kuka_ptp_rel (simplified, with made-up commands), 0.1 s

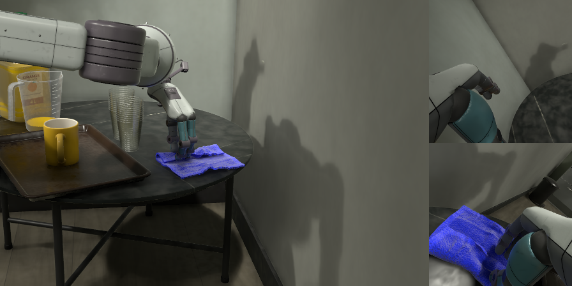R joints 128 42 -95 87 63 -111 148, 864 -335 436, 1 -3 -100, -23 -97 2, 30, tips 21 32 153, 30 83 155, 6 83 154. L joints 126 32 -42 118 50 -115 56, 790 100 855, 14 0 -99, -99 0 -14, 119, tips 21 14 152, 30 -130 154, 6 -130 154. Torso joints 16. Camera -137 -1476 1001, 66 67 -34, 72 -69 4

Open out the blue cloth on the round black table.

R: PTP_REL {A1 -0.24, A2 -0.10, A3 -0.01, A4 -0.19, A5 -0.17, A6 0.17, A7 0.00}
R: GRIP(30.7)
L: PTP_REL {A1 -0.04, A2 0.05, A3 0.03, A4 0.01, A5 0.02, A6 0.03, A7 -0.02}
